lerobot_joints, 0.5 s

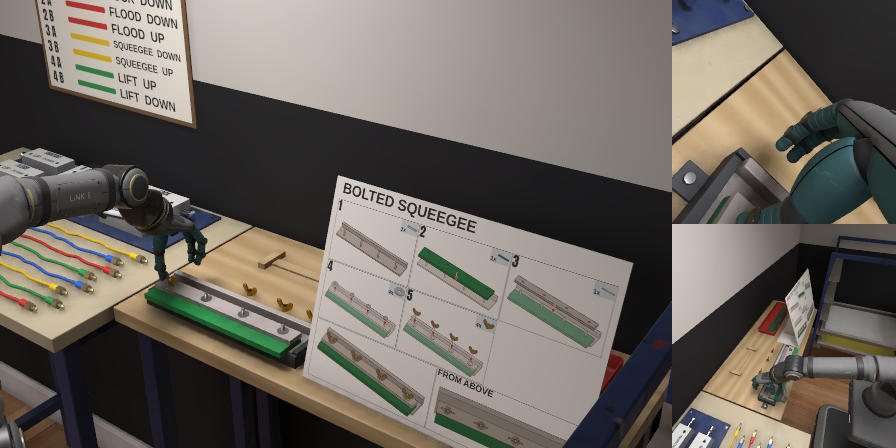R joints -63 30 -51 87 16 38 13, 559 194 58, 0 0 -100, 100 1 0, 56, tips 15 4 104, 18 72 105, 3 72 105. Torso joints 442. Base. Camera -307 -802 784, 71 54 -45, 60 -80 -2
{"j1.pos": -62.7, "j2.pos": 29.8, "j3.pos": -51.1, "j4.pos": 87.3, "j5.pos": 15.6, "j6.pos": 37.9, "j7.pos": 13.3, "grip.pos": 69, "thumb_x.pos": 14.7, "thumb_y.pos": 3.7, "thumb_z.pos": 104.4, "index_x.pos": 17.9, "index_y.pos": 72.2, "index_z.pos": 105.4, "middle_x.pos": 3.3, "middle_y.pos": 72.1, "middle_z.pos": 105.5, "t1.pos": 442.3, "forward.pos": 0.0, "left.pos": 0.0, "turn_left.pos": 0.0}

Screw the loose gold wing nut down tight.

{"j1.pos": -59.1, "j2.pos": 31.5, "j3.pos": -49.4, "j4.pos": 84.4, "j5.pos": 17.2, "j6.pos": 38.5, "j7.pos": 11.5, "grip.pos": 50, "thumb_x.pos": 14.4, "thumb_y.pos": 12.3, "thumb_z.pos": 104.3, "index_x.pos": 17.8, "index_y.pos": 71.6, "index_z.pos": 105.5, "middle_x.pos": 3.4, "middle_y.pos": 71.9, "middle_z.pos": 105.4, "t1.pos": 442.3, "forward.pos": 0.1, "left.pos": 0.0, "turn_left.pos": 0.0}
